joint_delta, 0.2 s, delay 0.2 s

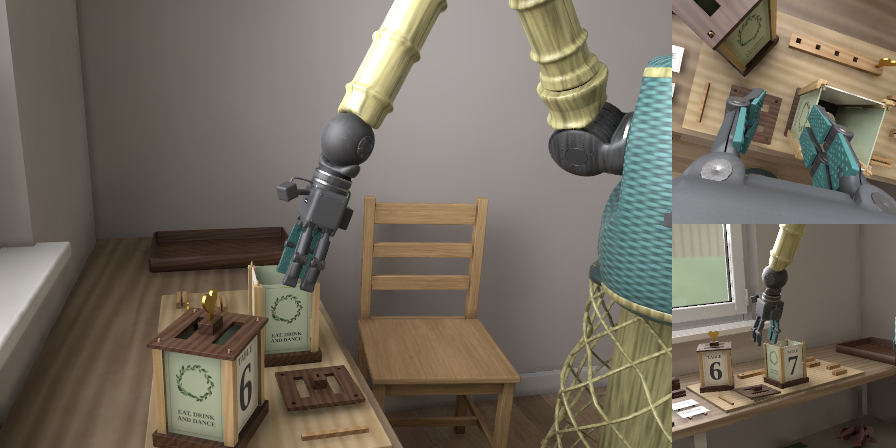R joints 148 10 -16 116 -19 -11 34, 698 -452 948, 30 -17 -94, -57 -82 -3, 54. Torso joints 602. Base. Camera 1324 176 1275, -73 -63 -26, -66 75 3

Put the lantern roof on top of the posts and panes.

R420474537493532576528500 B500500500
